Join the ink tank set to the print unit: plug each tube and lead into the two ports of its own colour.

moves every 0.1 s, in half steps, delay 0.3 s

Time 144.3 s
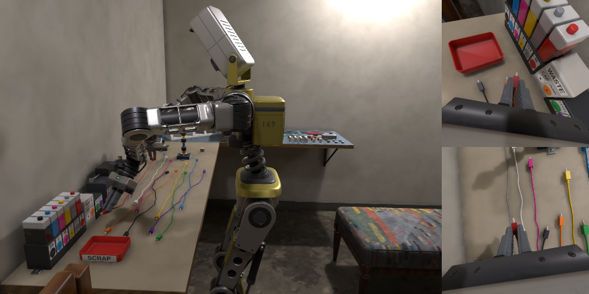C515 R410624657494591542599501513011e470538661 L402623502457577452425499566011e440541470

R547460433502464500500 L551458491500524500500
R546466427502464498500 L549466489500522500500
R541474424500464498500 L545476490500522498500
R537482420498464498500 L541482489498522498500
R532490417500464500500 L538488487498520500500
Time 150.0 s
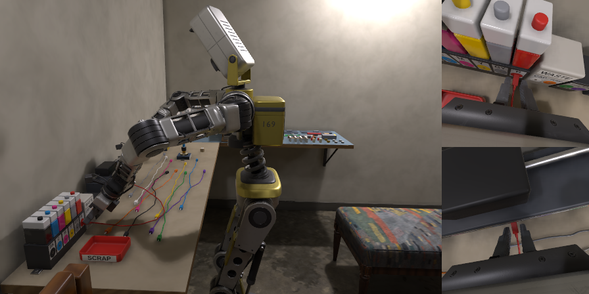C515 R389633586460591503507500600021e449545634 L386632495436577501501500600021e454548445

R510482498499520496500 L524480488501464494500
R509484494499520494500 L524484486501464494500
R509486492499520494500 L524486484501466494500
R509488492499520496500 L523488482501466496500
R509490492499518496500 L523488482503464495500
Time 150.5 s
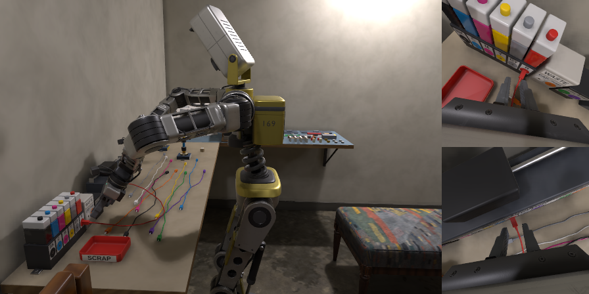C515 R392627586464593509525500597030e448541632 L393626492443580482470499595021e453546446

R509492492497518494500 L523492482503464493500
R508492490497518496500 L521494480503464495500
R508496490499520496500 L523496480503464495500
R508496488497520496500 L522496478503466495500
R508498488497518496500 L520498476503466495500
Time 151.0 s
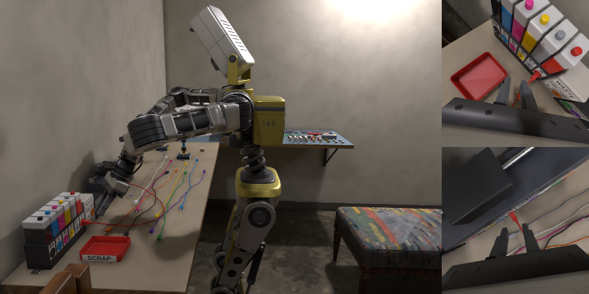C515 R395624584471595513543500590030e447541630 L400622487456584467440500580021e453545446

R506502487497518496500 L519500478506464497500
R506504487497520494500 L519502478506464497500
R506506489497520494500 L519504478504466497500
R506510487497522496500 L519504478504466497500
R506514487495524497500 L519506478506466497500
